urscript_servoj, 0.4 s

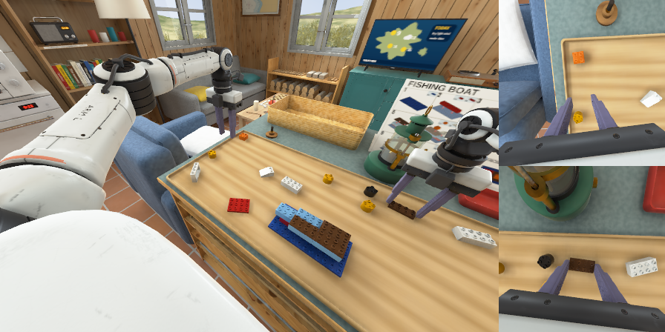R joints 99 9 -112 41 -70 81 38, 640 -142 30, 5 -1 -100, -14 -99 0, 61. L joints 105 45 -109 44 103 -92 1, 573 484 87, 0 0 -100, 7 -100 0, 45. Torso joints 274. Base. Camera 138 50 431, 61 45 -65, 59 -80 0
servoj([1.7213, 0.1510, -1.9616, 0.7166, -1.2292, 1.4069, 0.6568]) # right
rq_move(133) # right
servoj([1.8341, 0.7926, -1.9074, 0.7681, 1.8036, -1.6043, 0.0196]) # left
rq_move(164) # left
set_torso([0.274])
set_base([0.000, 0.000, 0.0000])

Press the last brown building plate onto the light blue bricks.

servoj([1.7125, 0.1532, -1.9634, 0.7198, -1.2326, 1.3966, 0.6590]) # right
rq_move(172) # right
servoj([1.8337, 0.7917, -1.9074, 0.7665, 1.8038, -1.6045, 0.0190]) # left
set_base([0.000, 0.000, 0.0003])
